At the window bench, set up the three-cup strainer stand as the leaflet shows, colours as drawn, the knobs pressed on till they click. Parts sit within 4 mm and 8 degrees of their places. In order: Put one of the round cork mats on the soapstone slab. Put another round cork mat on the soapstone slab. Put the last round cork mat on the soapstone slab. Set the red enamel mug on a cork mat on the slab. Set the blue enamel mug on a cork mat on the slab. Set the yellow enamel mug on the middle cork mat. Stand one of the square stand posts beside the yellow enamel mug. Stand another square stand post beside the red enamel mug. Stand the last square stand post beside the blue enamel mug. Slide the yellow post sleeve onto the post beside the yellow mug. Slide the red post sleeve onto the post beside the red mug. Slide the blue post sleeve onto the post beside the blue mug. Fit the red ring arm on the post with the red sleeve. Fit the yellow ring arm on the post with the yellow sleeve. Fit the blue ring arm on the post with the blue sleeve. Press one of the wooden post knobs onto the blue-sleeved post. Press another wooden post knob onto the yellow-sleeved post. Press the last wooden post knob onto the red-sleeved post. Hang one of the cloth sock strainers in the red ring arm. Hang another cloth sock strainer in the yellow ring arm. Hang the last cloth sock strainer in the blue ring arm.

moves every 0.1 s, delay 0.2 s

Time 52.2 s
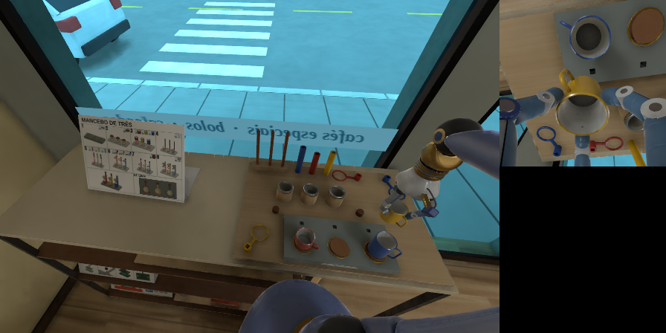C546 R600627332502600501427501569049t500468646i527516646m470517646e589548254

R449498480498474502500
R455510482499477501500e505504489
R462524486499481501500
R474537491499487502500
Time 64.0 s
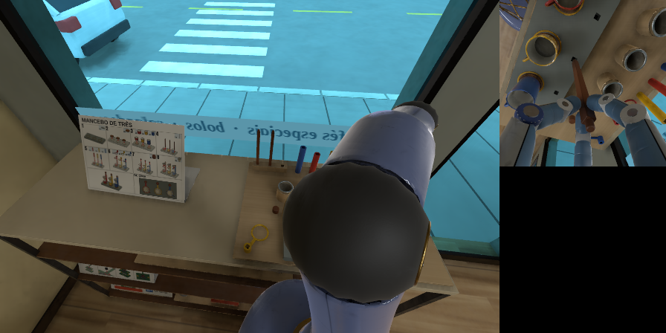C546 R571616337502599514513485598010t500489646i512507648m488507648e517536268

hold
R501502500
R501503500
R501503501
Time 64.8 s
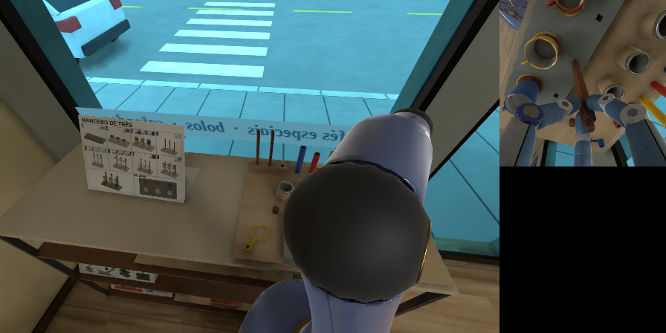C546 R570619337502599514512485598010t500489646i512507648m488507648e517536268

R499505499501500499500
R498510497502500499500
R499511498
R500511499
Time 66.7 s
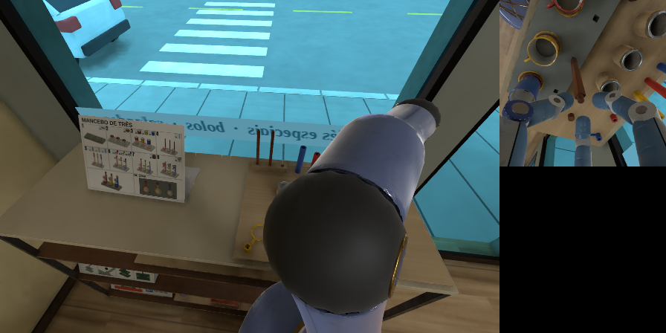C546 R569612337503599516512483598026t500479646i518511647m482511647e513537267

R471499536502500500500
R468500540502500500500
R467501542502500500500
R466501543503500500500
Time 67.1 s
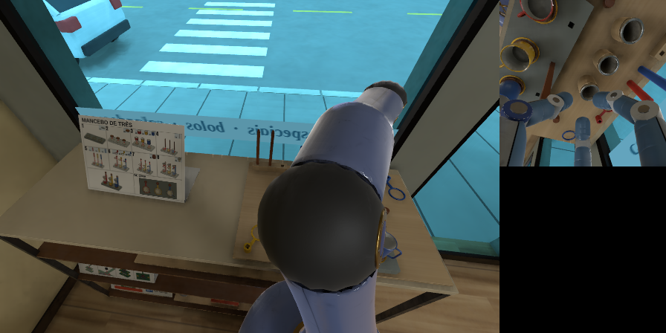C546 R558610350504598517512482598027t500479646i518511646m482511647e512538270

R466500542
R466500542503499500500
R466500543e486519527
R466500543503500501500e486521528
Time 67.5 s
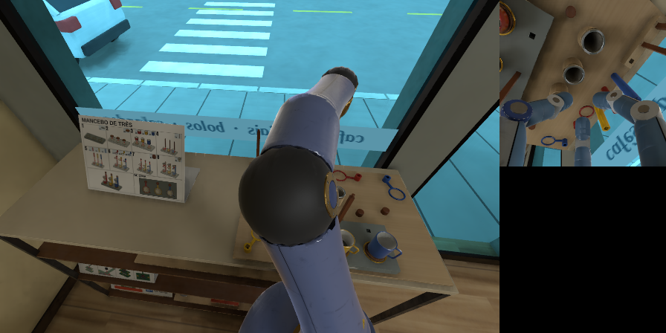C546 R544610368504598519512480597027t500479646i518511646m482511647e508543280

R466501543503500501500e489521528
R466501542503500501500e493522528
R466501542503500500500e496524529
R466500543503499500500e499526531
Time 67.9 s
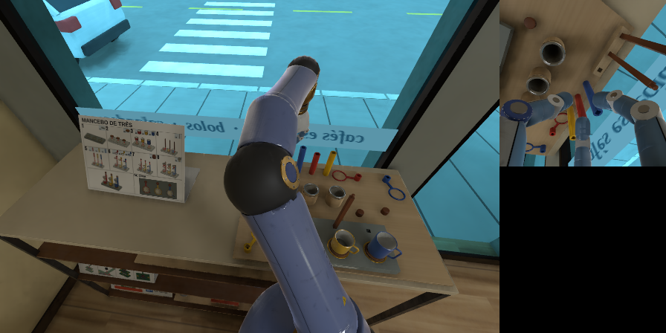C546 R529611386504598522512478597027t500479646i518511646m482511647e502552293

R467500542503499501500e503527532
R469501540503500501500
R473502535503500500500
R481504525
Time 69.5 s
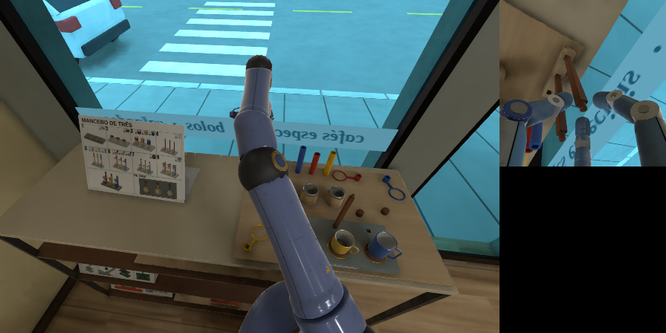C546 R506619413503597525513475596027t500479646i518511646m482511647e505574318

R500510500
hold
hold
Rt500508500i493496500m508496500
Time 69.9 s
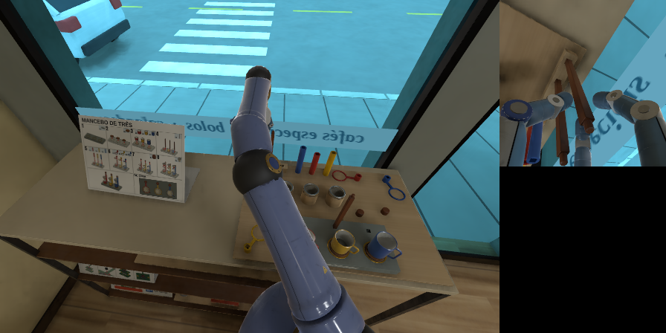C546 R506625413503597525513475596027t500479646i518511646m482511647e502575317

Rt500510500
Rt500508500i493496500m507496500
hold
Rt500502500i495497499m504497499
Rt500503500i493495499m507496498
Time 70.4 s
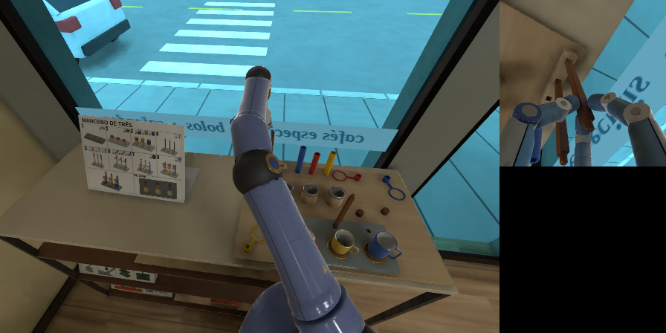C546 R506625413503597525513475596012t500487647i513507647m487507648e502575317

Rt500504499i491494497m509494497
Rt500505499i489494496m510494496
Rt500506497i488495494m511494494
Ri487496493m512495493
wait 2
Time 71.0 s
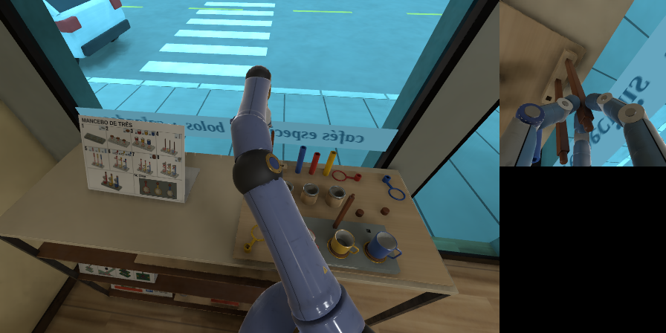C546 R506625413503597525513475596009t500488648i512505648m488505648e502575317

R500491499
R500481499
R501476499
R501475497
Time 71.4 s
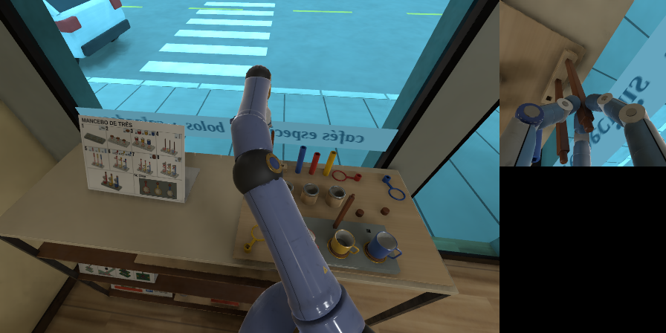C546 R506624413503597525513475596009t500488647i511506648m488505647e503575317

R504471490
R508468481e498483487
R514473469
R520482460
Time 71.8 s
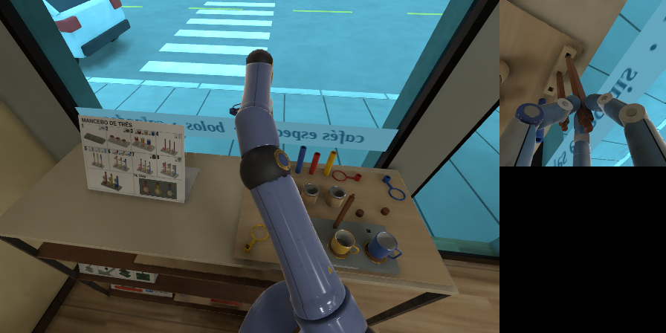C546 R507612411503597525513475596009t500488647i511506648m488505647e506571316

R524491453
R525498451
R525500451e496473456
R525500452498500499500e500476458
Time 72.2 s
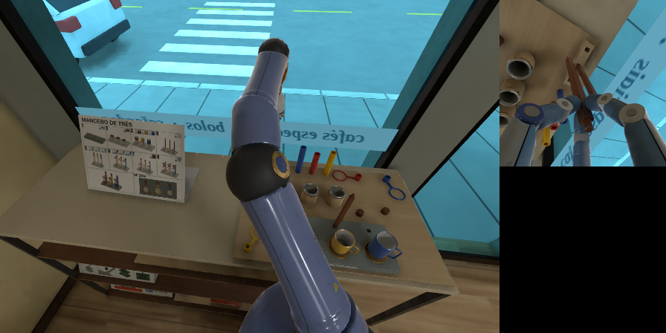C546 R515604395502597526513474596009t500488647i511506648m488505647e501557300

R525500452e506477458
R525500451e511479457
R525501451e512482457
R525501451e510486459
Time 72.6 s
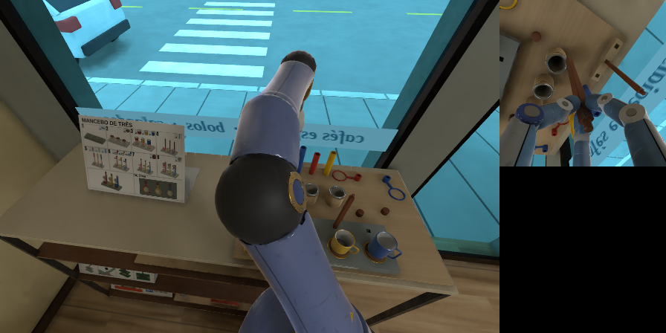C546 R526604374503597526512474596009t500488647i511506648m488505647e502546280

R524502452e504492462
R523504454e497498468
R519514462
R514523472
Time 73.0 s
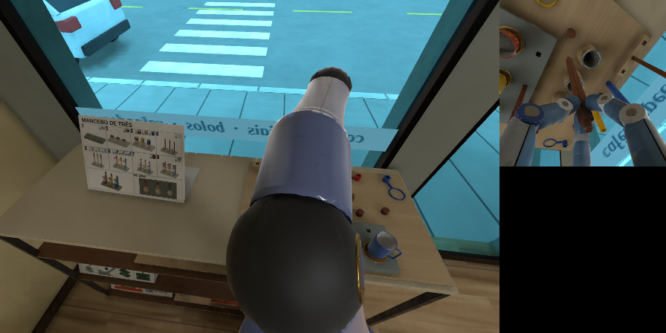C546 R538605351503597526512474596009t500488647i511506648m488505647e506539258

R509524484
R504520494
R501512498499500500500
hold
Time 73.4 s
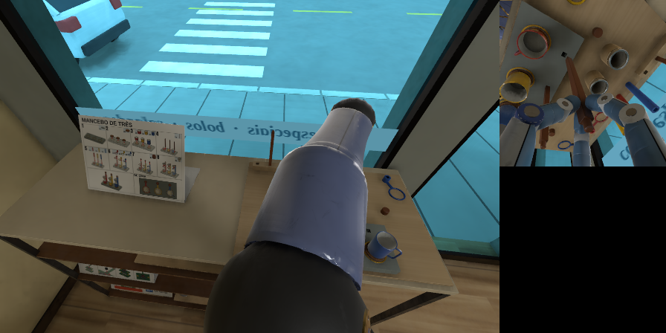C546 R543613341503597525512475596009t500488647i511506648m488505647e504540254

hold
hold
R498502497
R497504495
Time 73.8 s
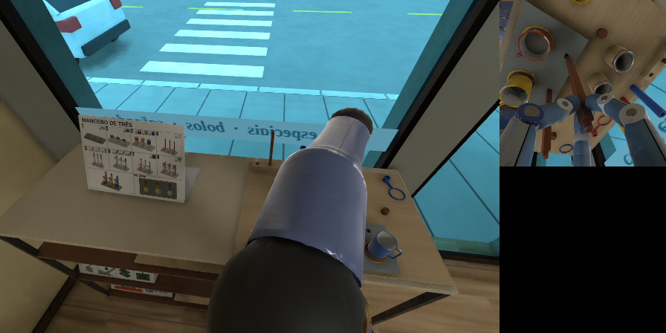C546 R543616341503597524512476596009t500488647i511506648m488505647e504540255

R498503496
R500503499
R501503501
R501503501
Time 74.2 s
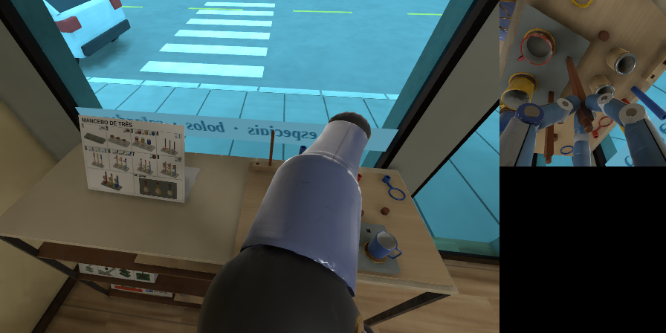C546 R542617339503597524512475596009t500488647i511506648m488505647e503540253

R501503500
R500502500
R500501500
hold
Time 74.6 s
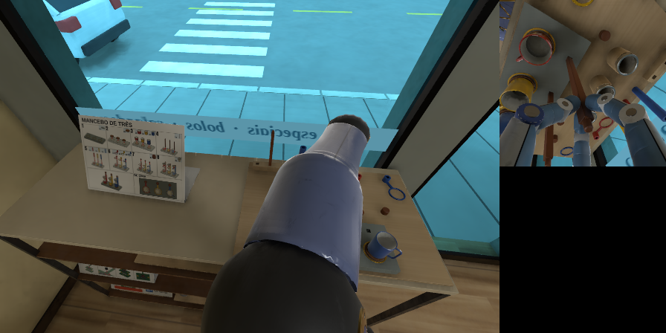C546 R543619339503597524512476596009t500488647i511506648m488505647e503540254

hold
R500505502
R499510503499500499500
R499512502
R500512500
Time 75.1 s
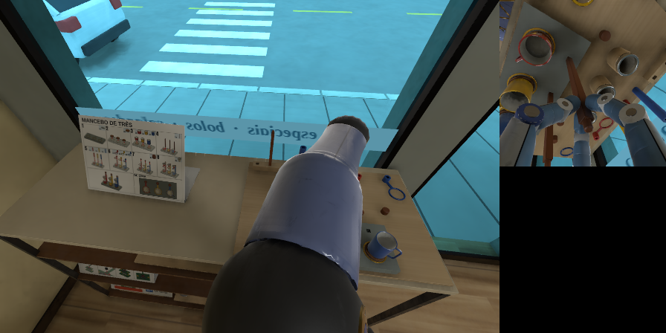C546 R543620340503597524512476596009t500488647i511506648m488505647e504540255

R501508500
hold
hold
hold
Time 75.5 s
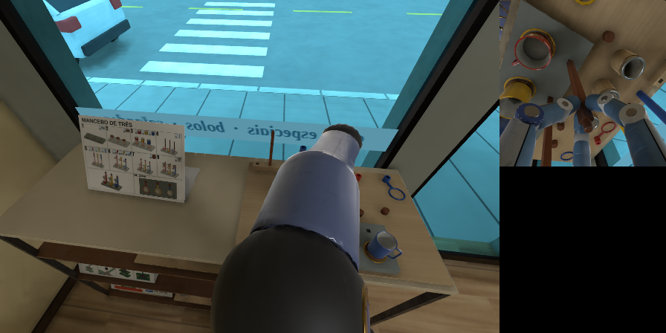C546 R542625340504597523512476596009t500488647i511506648m488505647e505540256

R500500500t500500499i499500500m501500500
R500500500499499500500t500501500i499500500m501500500
Rt500499500i501500500m499500500
R500498500500500500500t500498500i501501499m499501499
R500490500t500497500i502501499m498501499
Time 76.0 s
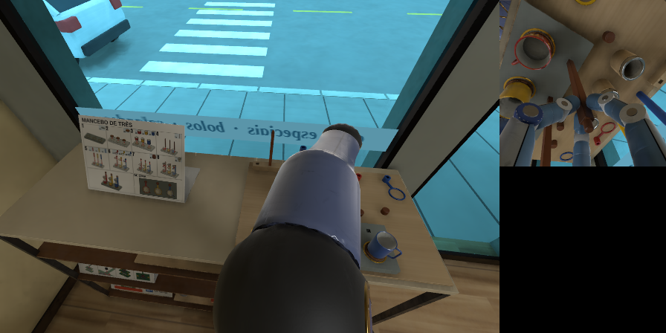C546 R542624340504597523511477597011t500488647i512506648m487506648e505539257

R500480500t500497500
R500471500t500492500i506504500m494504500
R499467502i506504500m495504500
R497476511i504503500
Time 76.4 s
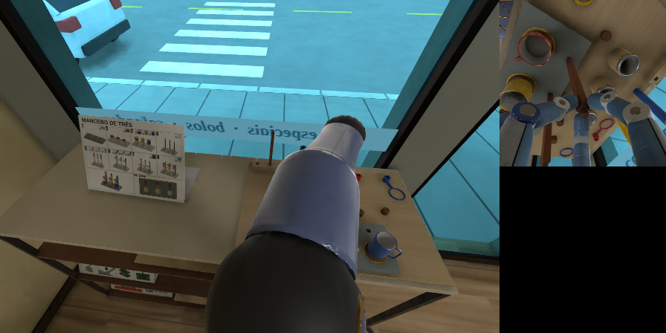C546 R542618340504597523511477597016t500484647i514507647m485507647e504540255

R494487522t500499500m499502500e512495513
R490494535
R487496545i500500499
R485497550500500500500e506504542
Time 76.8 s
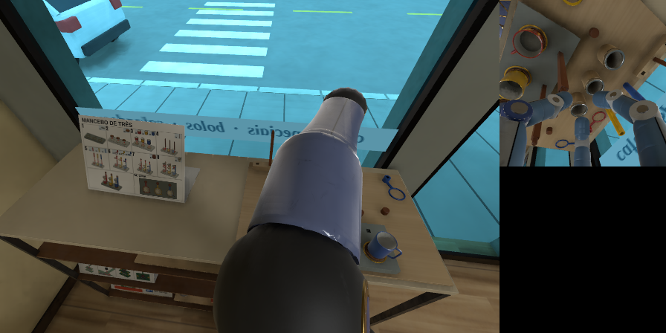C546 R540609347504597522512477597027t500478647i519510647m481510647e505539257

R484496552e494513547
R483497553500500501500e490520550
R483498553e491524550
R484498553501500501500e495526549
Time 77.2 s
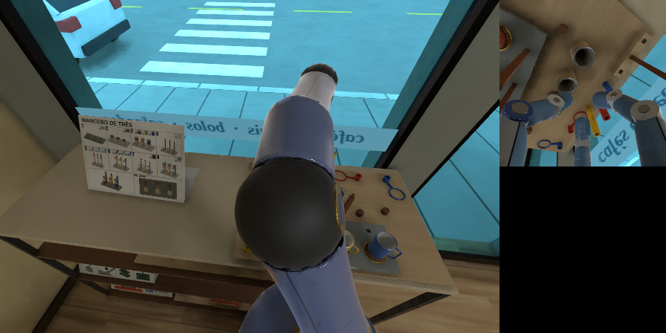C546 R533608368504598521512479597027t500479647i519510646m481511647e507541275

R484498553e500528549
R484498553501500501500e507531549
R484499552e515534550
R485503548e520536547
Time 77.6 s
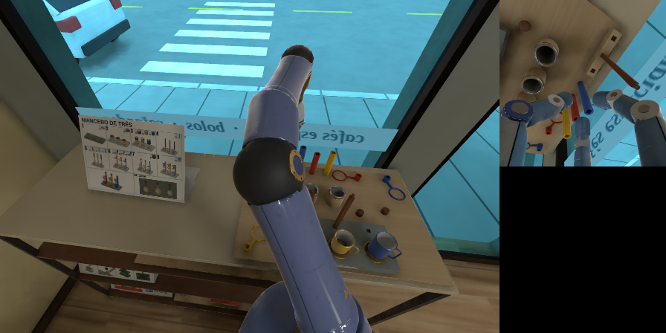C546 R526607391504598520512480597027t500479647i519510646m481511647e505553297

R488508540501500501500e523534541
R492514526
R497517514501499501500
R498511505
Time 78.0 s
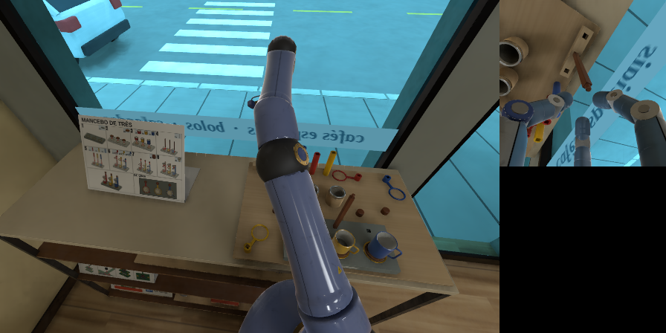C546 R521608409504598519513480597027t500479647i519510646m481511647e513569318

hold
hold
hold
R500508500499500500500
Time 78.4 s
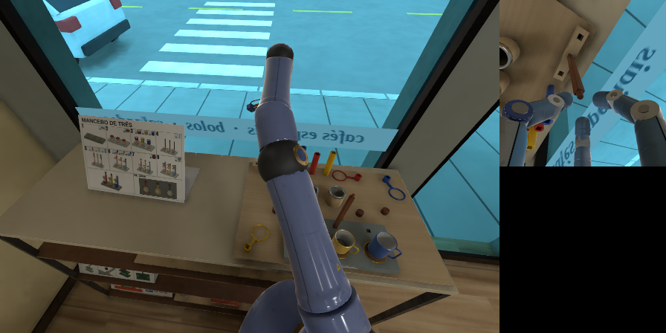C546 R520612412503598520512480597027t500479647i519510646m481511647e514572321

R500516499499500501500
R500520500
R500520499
R500519500
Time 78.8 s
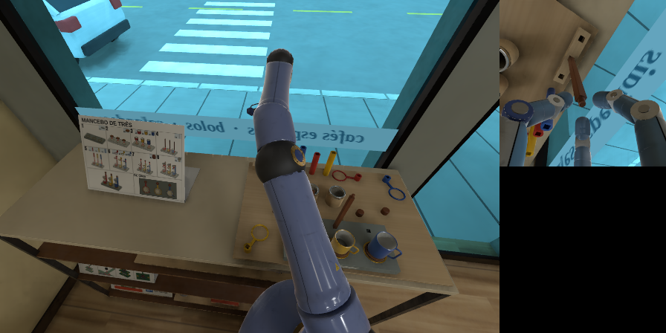C546 R520617411502598519512481597027t500479647i519510646m481511647e513572320

R500516500
R500509500
hold
hold
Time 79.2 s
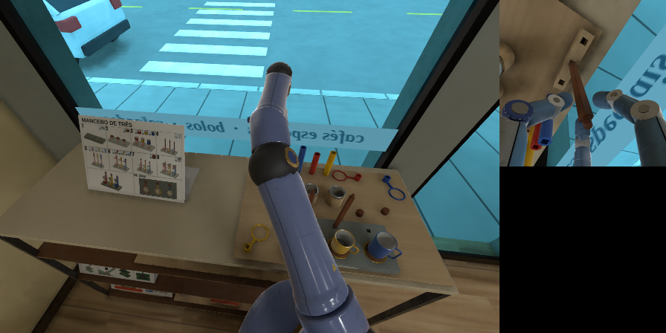C546 R520625411502598519512481597027t500479647i519510646m481511647e510573319

Rt500510500i493496501m509495500
hold
Ri492496500
hold
Rt500501499i494497498m503498498
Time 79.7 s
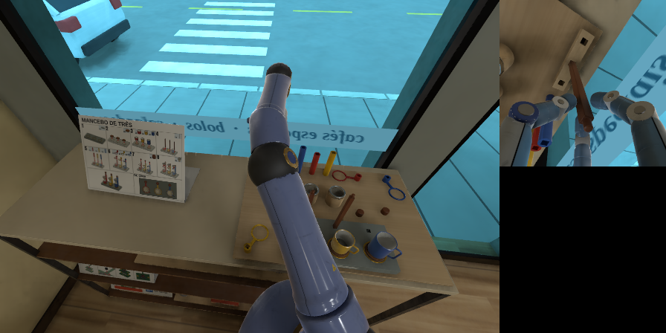C546 R520625411502598519512481597015t500486647i515508648m486508648e510573319

Rt500502499i492496497m505498497
Rt500502498i490495496m507497496
Rt500503498i488495495m509497495
Rt500504497i487495493m511498494
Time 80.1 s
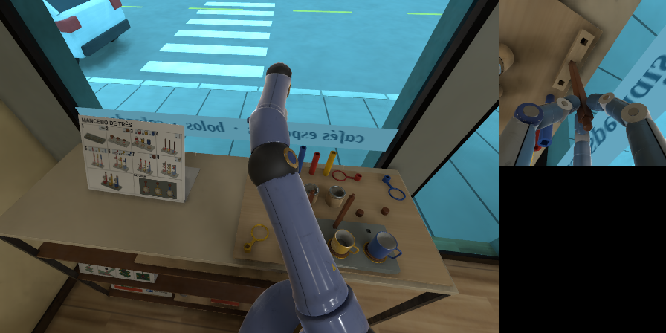C546 R520625411502598519512481597011t500487647i512507648m488506647e510573319

Rt500505498m512498494
hold
hold
R500491499
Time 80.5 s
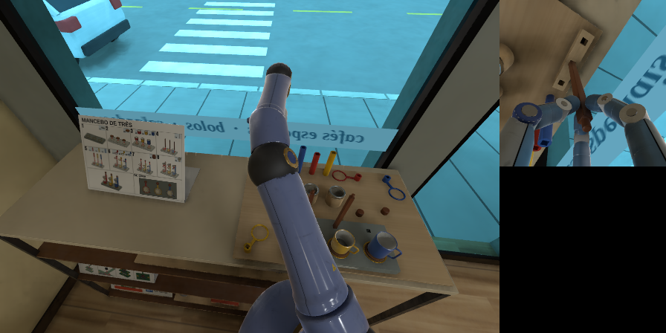C546 R520625411502598519512481597009t500488646i511506647m488505647e510573319

R500481499
R501475499
R502474497
R507470490
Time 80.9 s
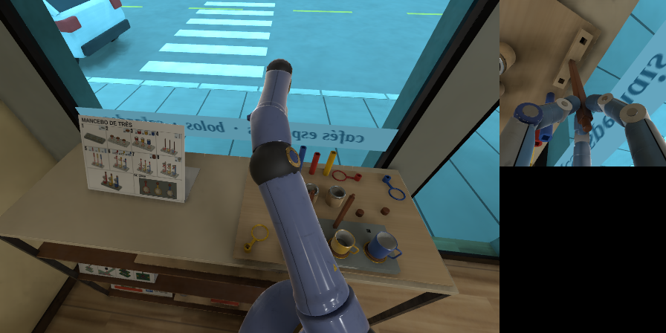C546 R520621411502598519512481597009t500488646i511506647m488506647e511572319

R513467481e501483488
R524474471e495474478
R533485465e493469470
R538494461
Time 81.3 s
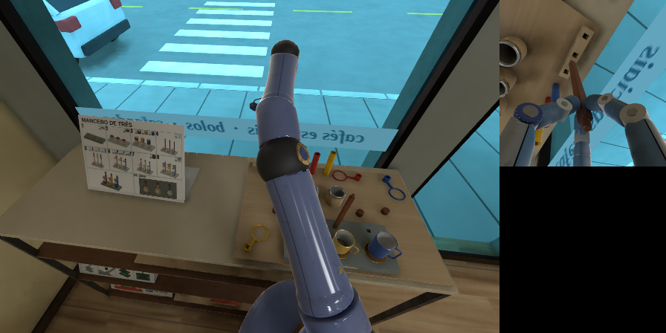C546 R523608407502598520512480597009t500488646i511506647m488506647e513567316

R540498460
R541500460
R541500460
R540500460e508481475
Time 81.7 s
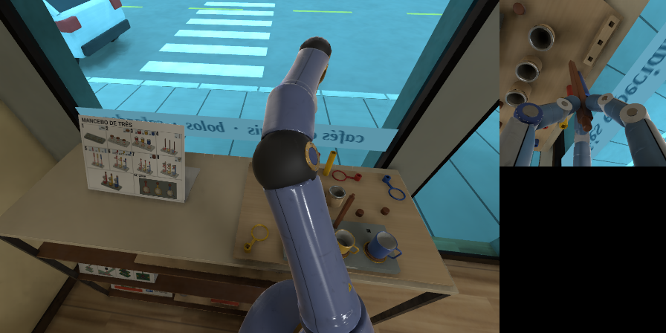C546 R538604391501598520512480597009t500488646i511506647m488506647e512553302

R540500460
R540501461
R541500460
R540500460
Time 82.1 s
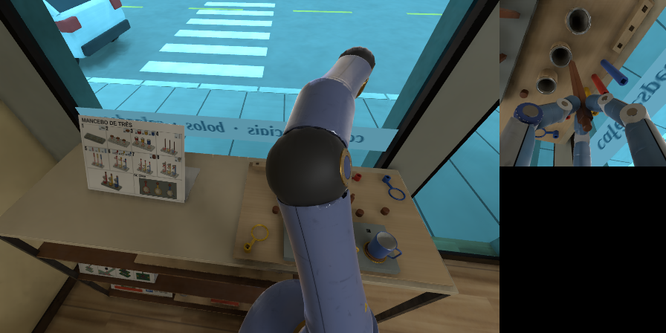C546 R556604374502598520512480597009t500488646i511506647m488506647e516544290

R540500461e516489480
R540500461
R540500461
R540501461
